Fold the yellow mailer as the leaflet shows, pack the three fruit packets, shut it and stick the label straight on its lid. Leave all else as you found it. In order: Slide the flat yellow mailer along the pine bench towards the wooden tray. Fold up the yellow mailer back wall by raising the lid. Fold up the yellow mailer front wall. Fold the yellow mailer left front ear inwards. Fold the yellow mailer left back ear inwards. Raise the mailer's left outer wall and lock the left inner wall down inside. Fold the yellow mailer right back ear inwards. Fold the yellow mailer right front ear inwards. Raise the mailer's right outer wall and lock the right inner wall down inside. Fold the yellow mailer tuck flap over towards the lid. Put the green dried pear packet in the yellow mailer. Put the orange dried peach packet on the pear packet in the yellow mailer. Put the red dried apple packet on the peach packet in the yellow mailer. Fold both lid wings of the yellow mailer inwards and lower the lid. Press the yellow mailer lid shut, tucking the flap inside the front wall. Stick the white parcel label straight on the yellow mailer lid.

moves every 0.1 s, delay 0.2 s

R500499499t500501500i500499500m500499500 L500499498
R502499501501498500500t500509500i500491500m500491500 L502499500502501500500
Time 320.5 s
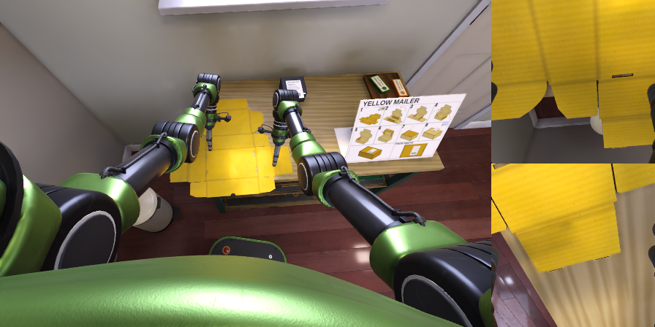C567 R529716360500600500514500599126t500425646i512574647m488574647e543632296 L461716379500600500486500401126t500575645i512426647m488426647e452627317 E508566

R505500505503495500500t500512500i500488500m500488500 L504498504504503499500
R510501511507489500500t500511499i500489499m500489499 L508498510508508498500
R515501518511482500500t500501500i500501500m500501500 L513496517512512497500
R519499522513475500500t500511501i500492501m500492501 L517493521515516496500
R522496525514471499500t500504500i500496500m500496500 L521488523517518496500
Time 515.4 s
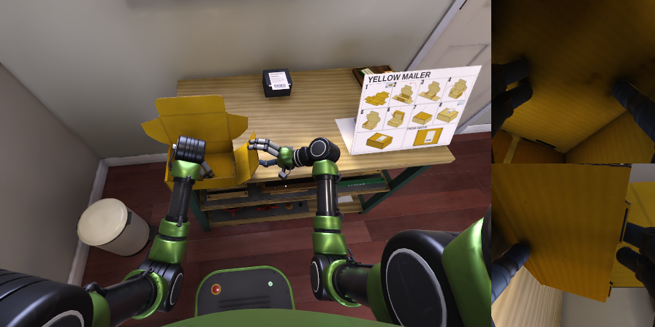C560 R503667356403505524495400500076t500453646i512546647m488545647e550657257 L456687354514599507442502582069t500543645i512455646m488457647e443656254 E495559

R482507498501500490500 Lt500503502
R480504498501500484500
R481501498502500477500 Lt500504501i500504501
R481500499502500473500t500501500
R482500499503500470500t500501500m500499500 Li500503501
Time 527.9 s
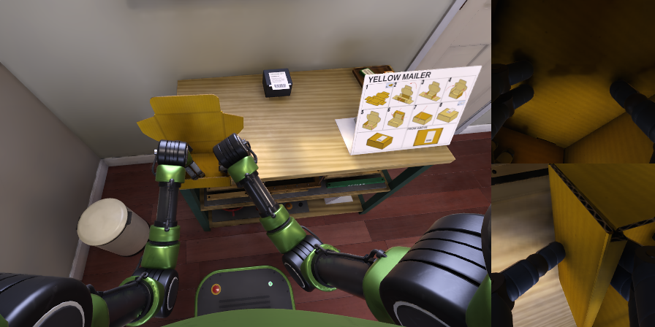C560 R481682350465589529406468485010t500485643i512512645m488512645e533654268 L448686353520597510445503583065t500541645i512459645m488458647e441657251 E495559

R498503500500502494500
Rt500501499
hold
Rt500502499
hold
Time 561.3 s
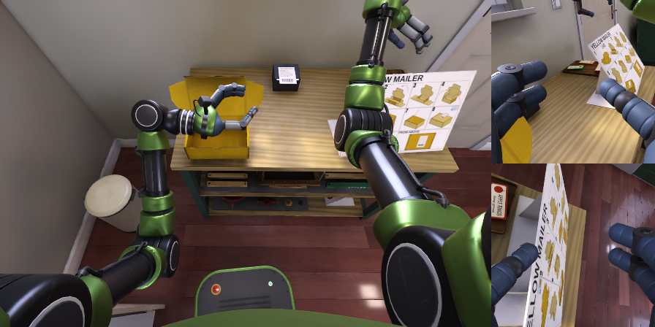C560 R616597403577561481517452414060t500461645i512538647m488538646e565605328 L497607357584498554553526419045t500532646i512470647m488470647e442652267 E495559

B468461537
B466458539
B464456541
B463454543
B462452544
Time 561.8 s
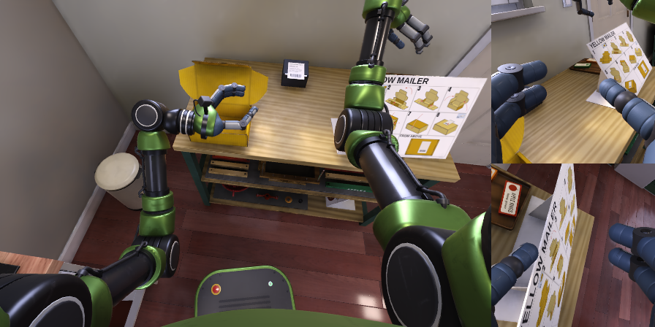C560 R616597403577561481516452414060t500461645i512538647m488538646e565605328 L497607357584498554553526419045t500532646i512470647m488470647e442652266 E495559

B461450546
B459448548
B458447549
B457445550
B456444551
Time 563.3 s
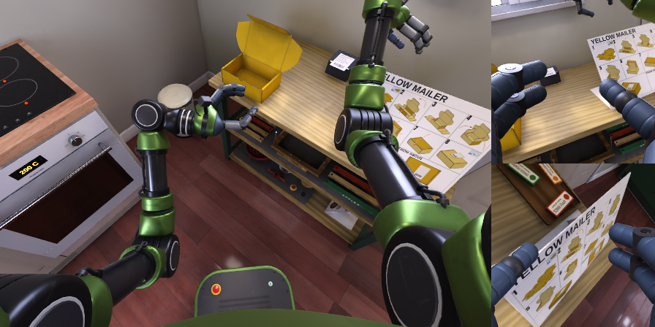C560 R615597403577561481517452414060t500461645i512538647m488538646e565605328 L497607357584498554553526419045t500532646i512470647m488470647e443652266 E495559

B451438558
B451437557
B452438556
B452438556
B453439556
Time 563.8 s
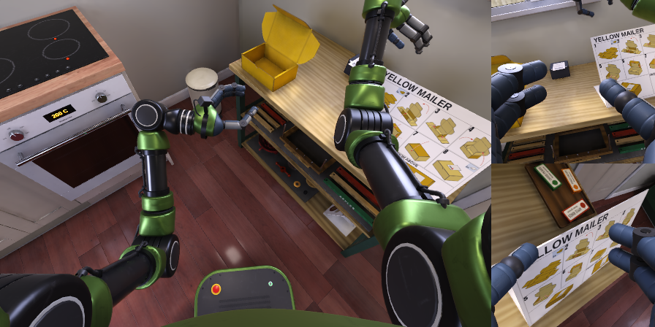C560 R616597403577561481516452414060t500461645i512538647m488538646e565605328 L497607357584498554553526419045t500532646i512470647m488470647e443652266 E495559

B453440555
B454441554
B454442553
B456443552
B457445551
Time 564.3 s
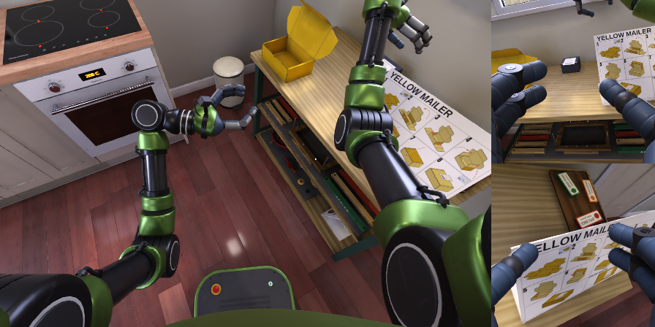C560 R615598403577561481517452414060t500461645i512538647m488538646e565605328 L497607357584498554553526419045t500532646i512470647m488470647e442652266 E495559

B458446550
B458448549
B460450547
B461452545
B462453543
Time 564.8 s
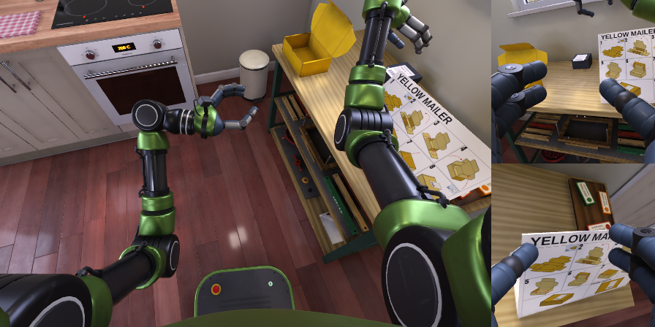C560 R615598403577561481517452414060t500461645i512538647m488538646e564605328 L497608357584498554553526419045t500532646i512470647m488470647e442652266 E495559

B464455541
B466457539
B468459538
B469462536
B471464534
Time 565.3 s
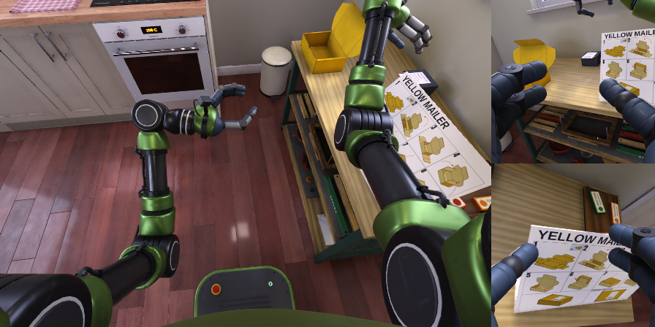C560 R615598403577561481517452414060t500461645i512538647m488538646e564605329 L497607357584498554553526419045t500532646i512470647m488470647e441652267 E495559

B472467531
B474469529
B477472526
B479474524
B481477522
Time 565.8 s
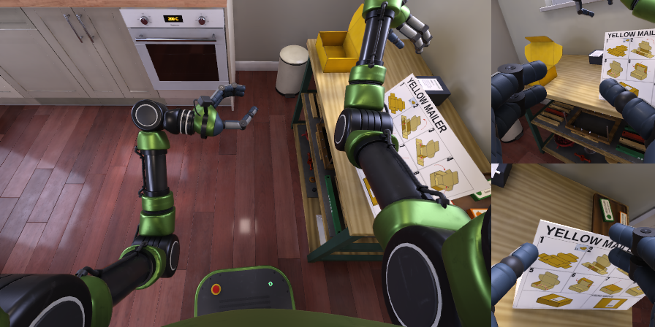C560 R615598403577561481517452414060t500461645i512538647m488538646e564605329 L497607357584498554553526419045t500532646i512470647m488470647e441652268 E495559

B483480519
B485483516
B487485514
B490488512
B493491509
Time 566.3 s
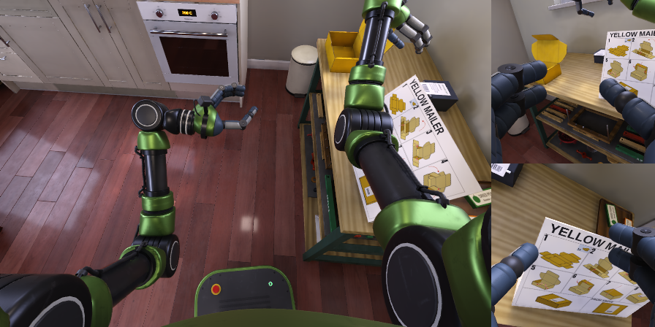C560 R615598403577561481517452414060t500461645i512538647m488538646e564605329 L497607357584498554553526419045t500532646i512470647m488470647e440652269 E495559

B495494506
B497496503
hold
hold
hold
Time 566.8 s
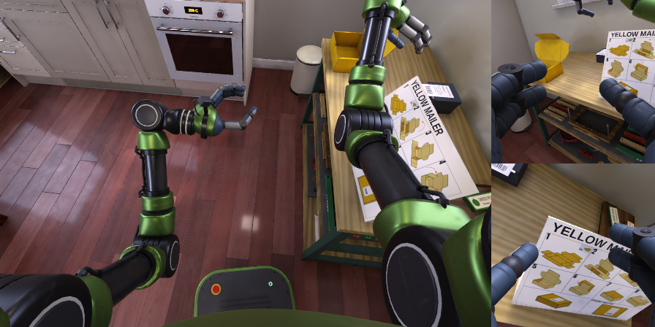C560 R615598403577561481517452414060t500461645i512538647m488538646e564605329 L497608357584498554553526419045t500532646i512470647m488470647e440652269 E495559

E499500
E485494
E457484
E422472
E392461
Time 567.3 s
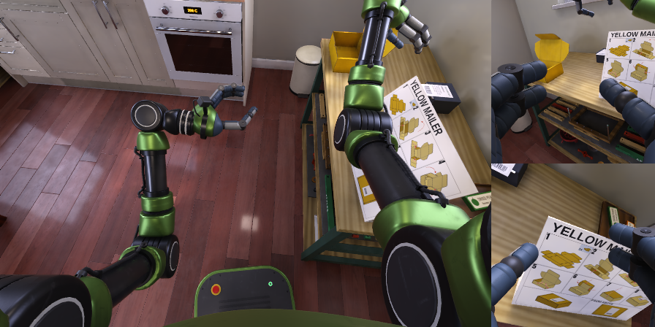C559 R611598406578561483519452415060t500461645i512538647m488538646e561605331 L493608357583498556555526421045t500532646i512470647m488470647e439652267 E493558

E374455
E372454
E387459
E418470
hold
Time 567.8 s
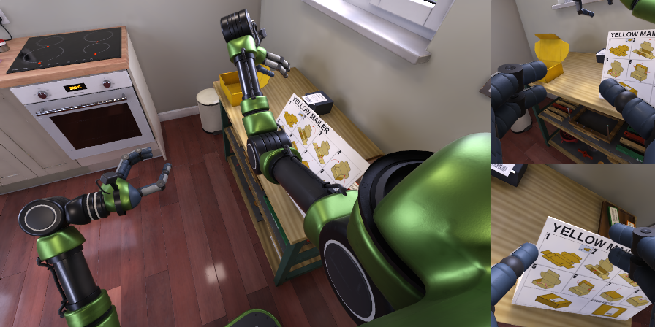C548 R497602437575561527562452438060t500461645i512538647m488538646e496610347 L425612333539498592589526463045t500532646i512470647m488470647e428657228 E461547

hold
hold
hold
hold
hold
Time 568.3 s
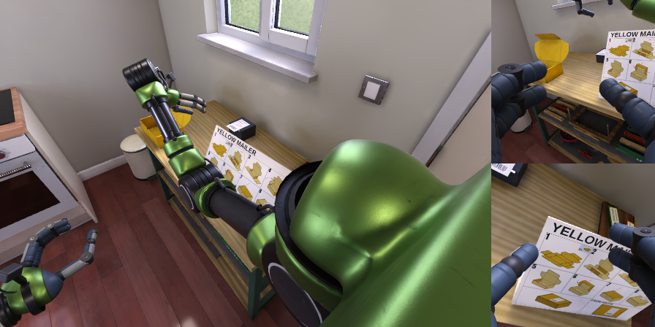C543 R451604432567561543574452453060t500461645i512538647m488538646e470612344 L404614314518498598595526483045t500532646i512470647m488470647e429658212 E448542

hold
R509501500498500502500t500495500i500505500m500505500
R521504503496501505500
R541509507491502509500
R558512512488502512500
R571513517486503515500
R578511522486503516500
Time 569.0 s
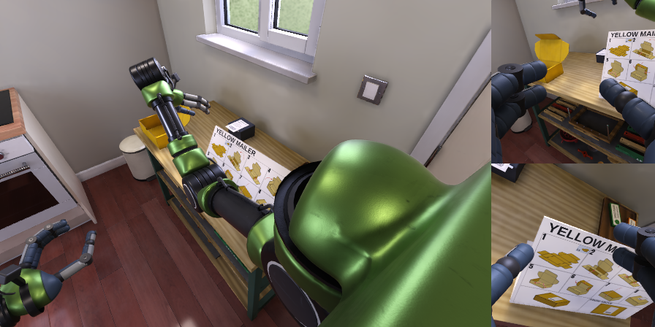C543 R459606433563567539576454455069t500456645i512542647m488543646e477613347 L404614314518498598595526483045t500532646i512470647m488470647e429659212 E448542

R581508527486503516500
R581506531487503515500
R581506532489503515500
R581506531490503515500
R582508527491503515500
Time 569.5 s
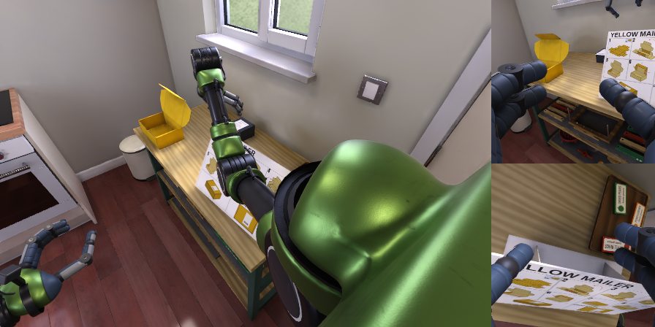C543 R489611443549585522584462460070t500456645i512543647m488543646e499609359 L404614314518498598595526483045t500532646i512470647m488470647e429658212 E448542

R583511522492503516500
R583515513493503517500
R583520504494502519500
R581524493495501520500
R579529484497499521500
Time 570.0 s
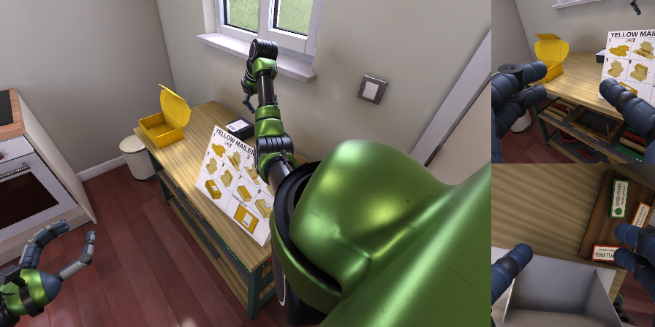C543 R521616453529595509589476460070t500456645i512543647m488543646e523601365 L403614314518498598595526483045t500532646i512470647m488470647e429658212 E448542

R574534474499498520500
R569540467502498519500
R561547464504499516500
R553554465506501512500
R544563473506504505500
